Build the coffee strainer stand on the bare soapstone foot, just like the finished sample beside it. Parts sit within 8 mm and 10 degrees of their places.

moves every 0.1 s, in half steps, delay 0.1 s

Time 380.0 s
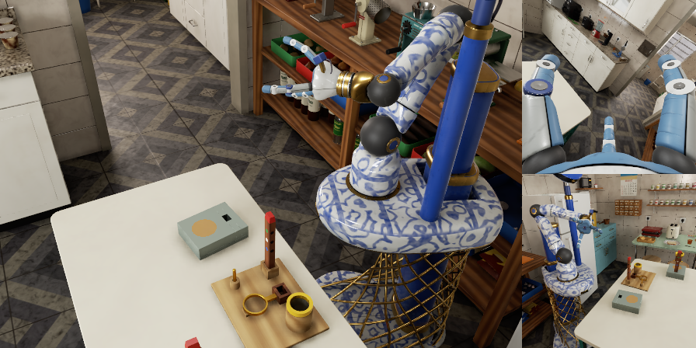C538 R513643534411507545546500589142t500418647i571541647m429541647e623623564

hold
B502497500
B509488500
B517477500
B525466501
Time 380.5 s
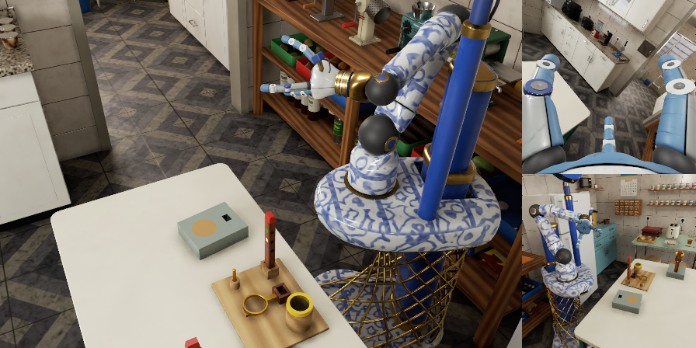C538 R511643536411507546546500589142t500418647i571541647m429541647e621623566

B531458501
B536453501
B537451500
B536452501
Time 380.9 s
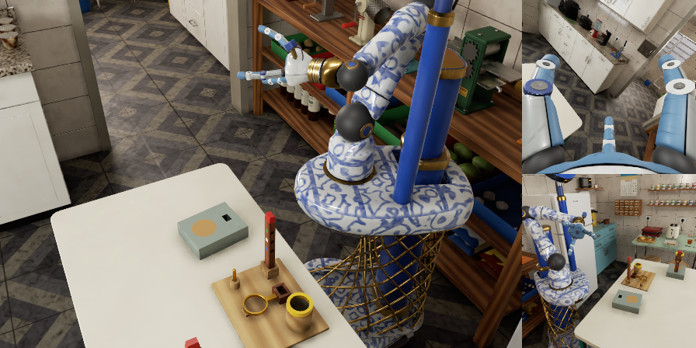C538 R496643554411508545545500589142t500418647i571541647m429541647e608623582

B533456501
B528462501
B521471500
B513483500
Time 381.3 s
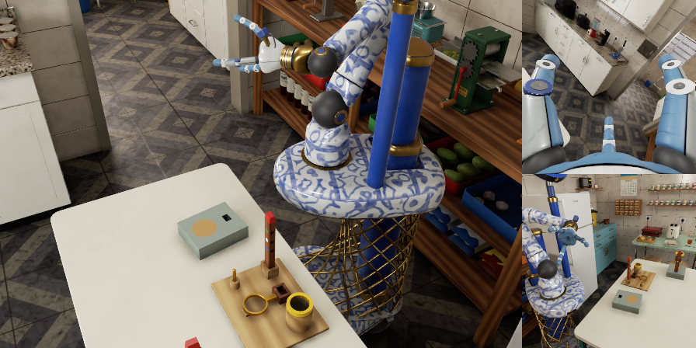C538 R482643569411508545545500589142t500418647i571541647m429541647e592623600

hold
hold
hold
hold
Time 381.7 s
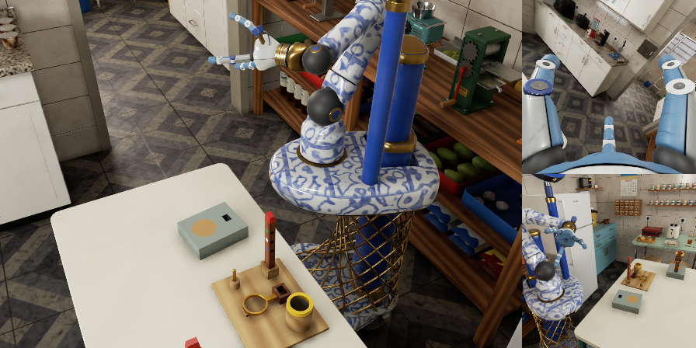C538 R479643573411507545545500589142t500418647i571541647m429541647e588623604

hold
hold
hold
R504502484503488497500t500501500i499500500m501500500
R508506466508474492500t500507500i494497500m506497500e500512541
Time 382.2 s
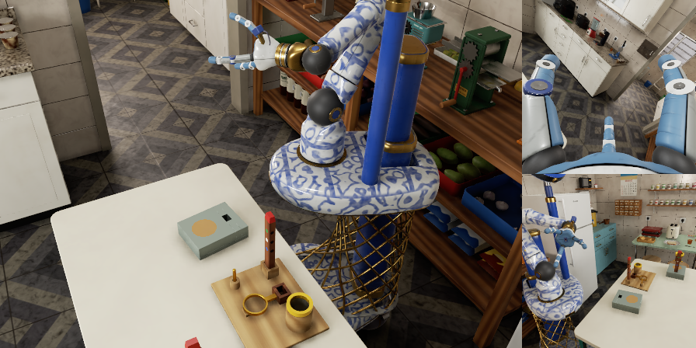C538 R479643573411508544544499590142t500418647i571541647m429541647e588623604

R511508459508468490500t500512500i490494500m510494500e495516554
R510508456508464490500t500511500i491494500m509494500e495518552
R509508454511464489500t500509499i491495499m509495499
R510508454511464489500t500506500i491495500m509495500
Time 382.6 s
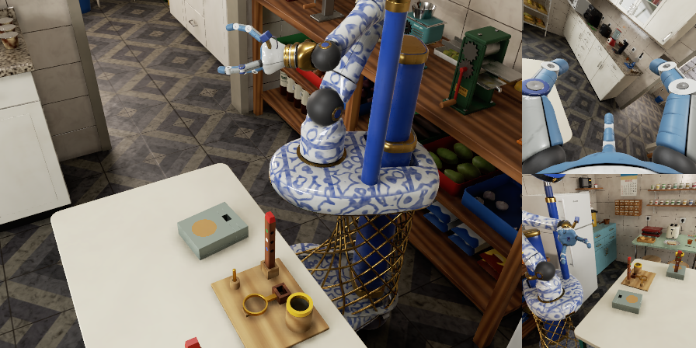C538 R481645563403512522521491597123t500431647i560535647m440535647e588626614

R508508456511464489500t500505500i490495500m510495500
R508508456508464490500t500505500i490494500m510494500
R509508454508464490500t500507500i490494500m510494500
R509510454509464489500t500508500i490494500m510494500
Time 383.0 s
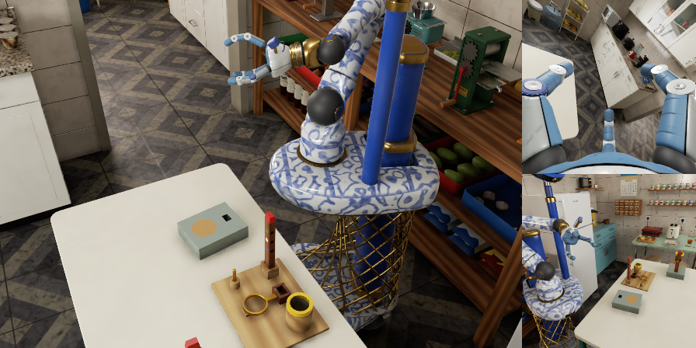C538 R483647552402518498495483598100t500438647i548528647m452528647e586629623

R508510456509464489500t500508500i490494500m510494500
R508512456511462489500t500508500i490494500m510494500e451506545
R509512454510462491500t500508500i490494500m510494500e444504541
R507514453508464490500t500508500i489494500m511494500e447502532
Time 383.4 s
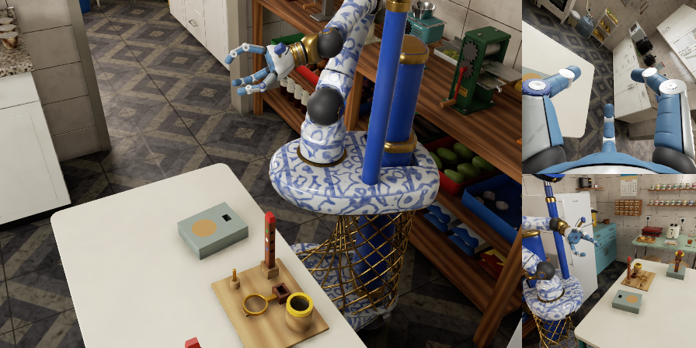C538 R485649542407527473467477592075t500448647i537521647m463521647e579631631

R507516453509464489500t500511500i495497500m505497500
R507518453511464489500t500512500i495497500m505497500
R506518455511464489500t500512500
R506520455509464489500t500503499i494496498m506496498
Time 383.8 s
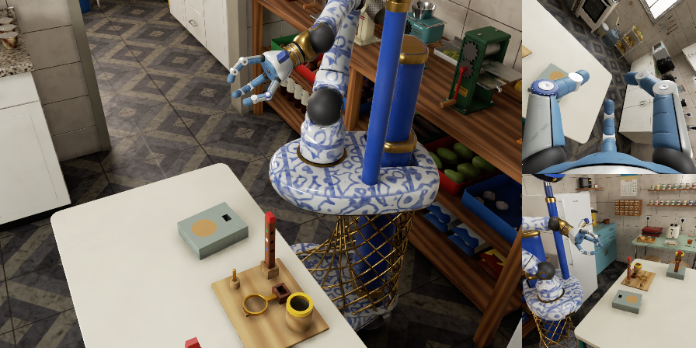C538 R487653531420536453443474578054t500461647i529517647m471517647e568631636

R507522453508464490500t500513496i482490493m518489493
R507524453510464491500t500504500i501500500m499500500
R507524453511464489500t500508499i494497498m506497498
R505526452511464489500t500497502i509505503m491506503
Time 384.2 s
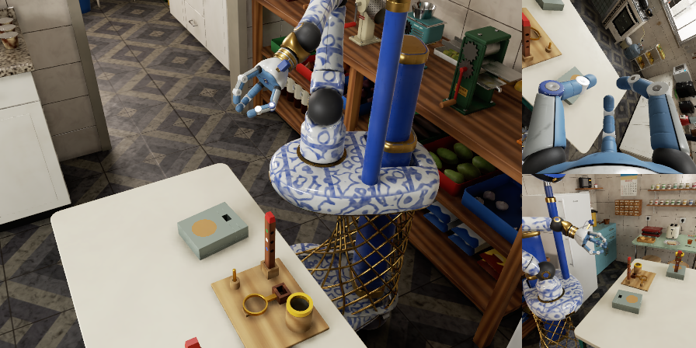C538 R489658520437545436423474558035t500471645i520512644m480511644e555629638

R505528452509464489500m494504502
R505530452508464490500
R505532452510464491500i503502501
R507532451510464491500
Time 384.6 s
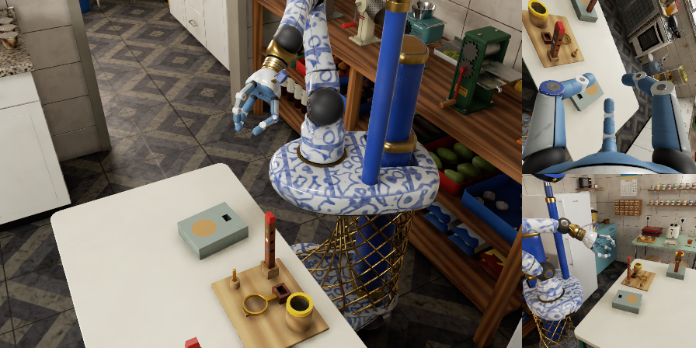C538 R490663511457553427410477537045t500469647i526515646m474515646e537628636

R507534451511464489500
R505534452509464489500
R505536452508464490500
R506538450510464491500
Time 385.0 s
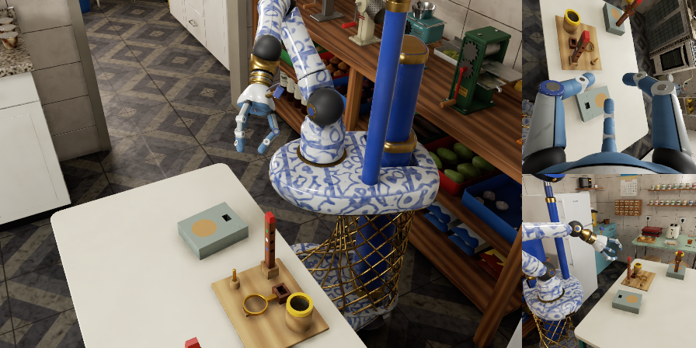C538 R493672499485561423402484507046t500468647i527516647m473516647e515631629

R508538449511464489500
R506538448511466489500
R507538451510466491500
R507538451510466491500
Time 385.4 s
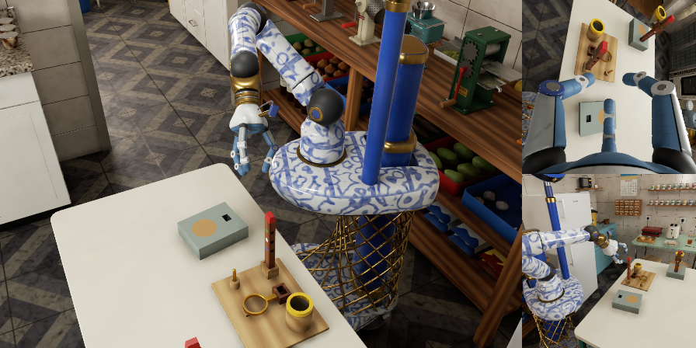C538 R495680489509568427403491479046t500468647i527516647m473516647e493640617

R509540447508468490500
R512544446508472492500
R513538458506482496500
R512528472503492499500
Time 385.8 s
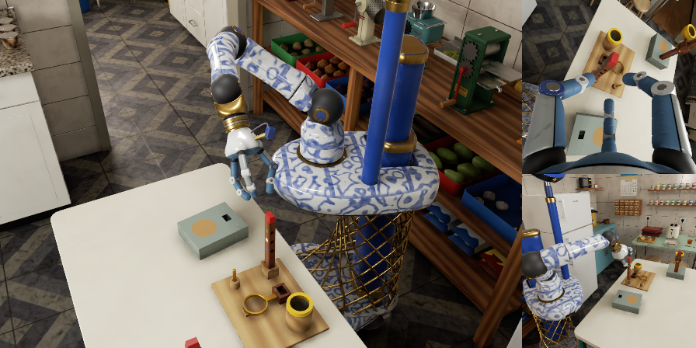C538 R497689478530571436409499458046t500468647i527516647m473516647e478650600

R508514486
R502504494
hold
hold
R500500500
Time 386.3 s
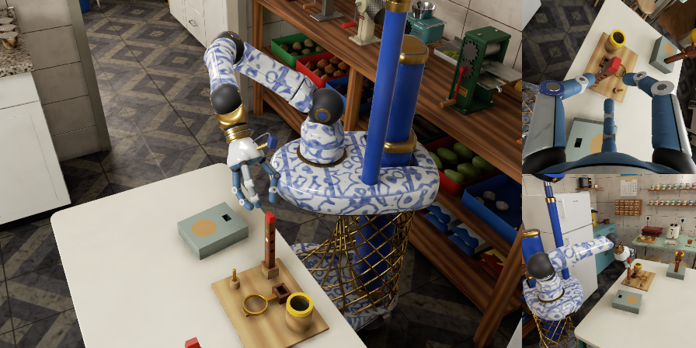C538 R499692475531571437410500456046t500468647i527516647m473516647e476652595

hold
R499496502
R498478506
R495458513
R491434520
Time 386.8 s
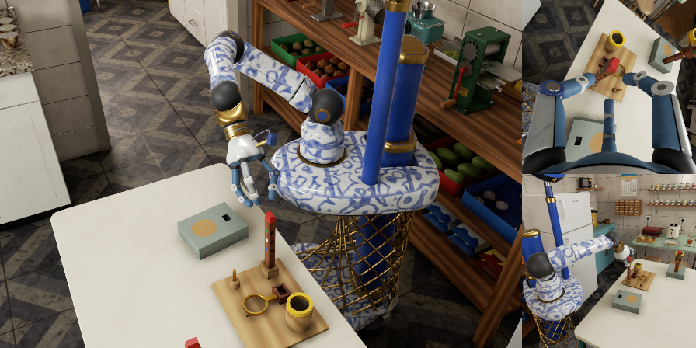C538 R498689476531571436410499456046t500468647i527516647m473516647e476652596

R488416523e516478513
R488410523e518476510
R488414523e515480506
R492434518e510486502
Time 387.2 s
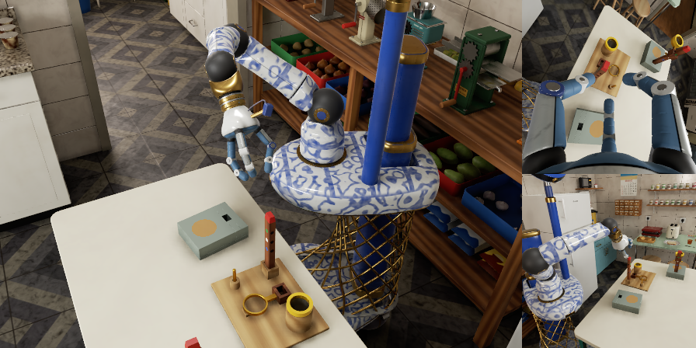C538 R496674480530571436410499456046t500468647i527516647m473516647e480648598

R495456513e508490501
R498476506e504494500
R499490502e502498501
hold
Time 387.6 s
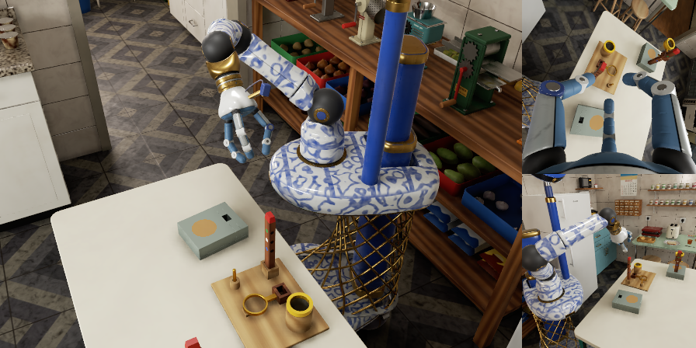C538 R495663483531571437410499456046t500468647i527516647m473516647e481646599

hold
R498498499
R492496499497502503500
R483492495491506511500
R473484491485508520500
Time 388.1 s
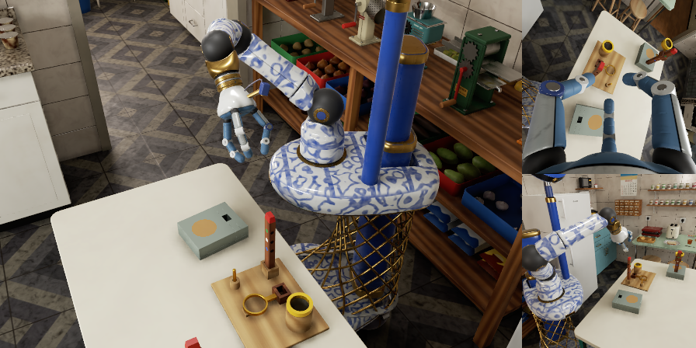C538 R493662483529570435410497457046t500468647i527516647m473516647e481645599

R466474488479510528500e511492524
R457462489474512537500e515492530
R453446489465514546500e521488537
R456428490460512555500e527484544
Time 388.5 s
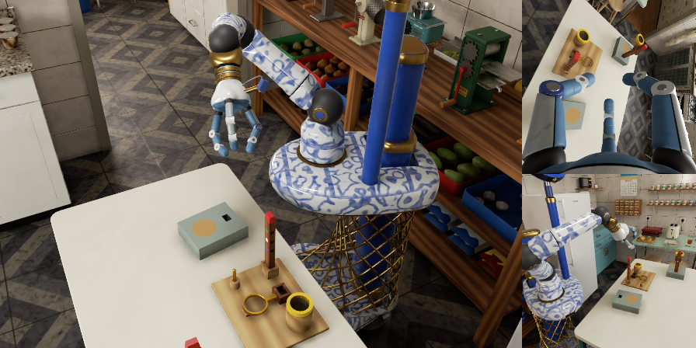C538 R485656480508563422411470467046t500468647i527516647m473516647e484644604

R467406495456508564500e534480549
R486388503453502571500
R512374512450496579500
R545372521451490581500
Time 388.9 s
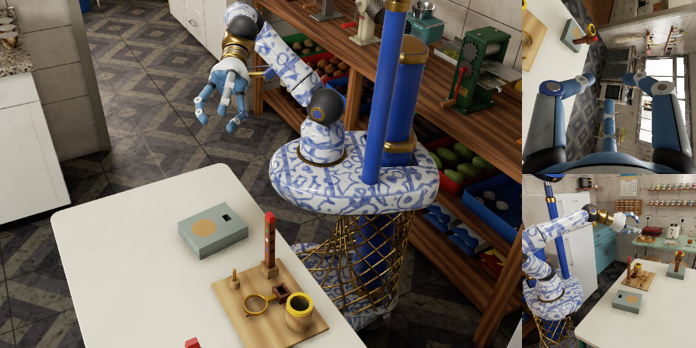C538 R478638479483536408431430485046t500468647i527516647m473516647e491640613

R576390525457482577500e592458556
R586426523472478562500e610450544
R574468516487480540500e618444523
R552500506501484518500e618444502
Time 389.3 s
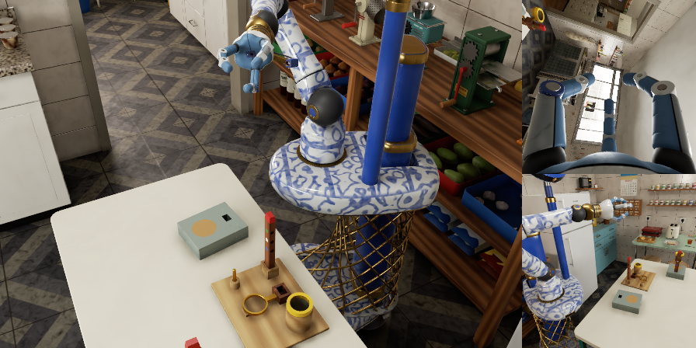C538 R494614484486497401481402506047t500468647i527516647m473516647e509631624

R534520497511484500500e615446479
R528536490520484489500e606452460
R523538481524486480500e593456444
R523540475529490473500e580462429
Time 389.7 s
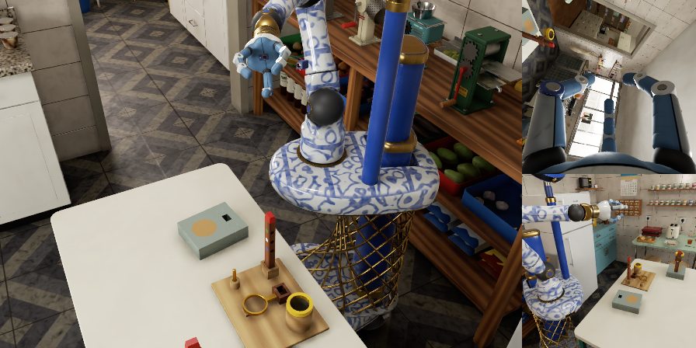C538 R502619483497506400480402495047t500468647i527516647m473516647e533620621

R521546470534492465500e564468420
R512554470537494457500e545474413
R500566474541500454500e526480411
R491574481543504453500e510486415
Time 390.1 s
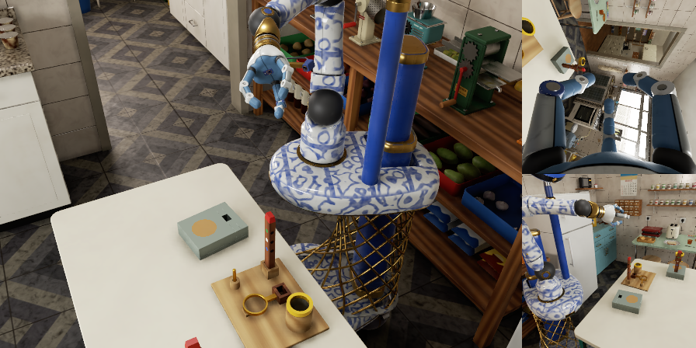C538 R506631477507531405455416469047t500468647i527516647m473516647e548613604

R483578493544508451500e496490422
R475576503542512451500e484494428
R472572510542514452500e476498438
R472564516538516455500
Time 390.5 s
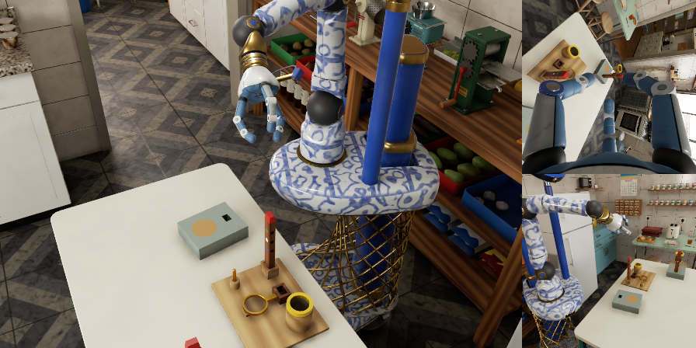C538 R502648476517555418428450451047t500468647i527516647m473516647e548611588

R474556520534516460500
R475546522532514466500
R478538521527512472500
R481528518520512478500
